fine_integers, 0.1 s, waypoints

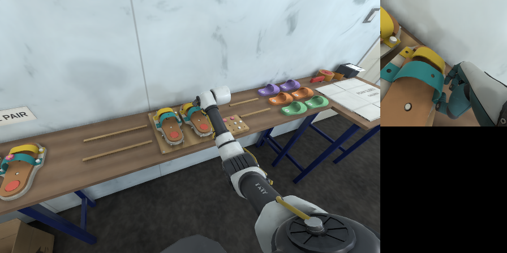R 647 -467 35, 10 -12 -99, 98 -16 12, 10, tips 17 29 105, 17 65 108, 6 43 74, -10 41 66, -21 39 59. Base. Head -30 40. Camera 113 -46 583, 60 -38 -71, -49 -87 5
64717,-46662,3505,22833,19197,-39,998,1686,2922,10542,1740,6521,10800,610,4320,7407,-1011,4075,6591,-2099,3865,5915,0,0,0,-5176,6982

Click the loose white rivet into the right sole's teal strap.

64634,-46740,1963,22938,19336,-210,1051,1801,2899,10727,1761,6569,10749,606,4338,7436,-1014,4070,6599,-2146,3906,5846,-14,6,-1,-5147,6993
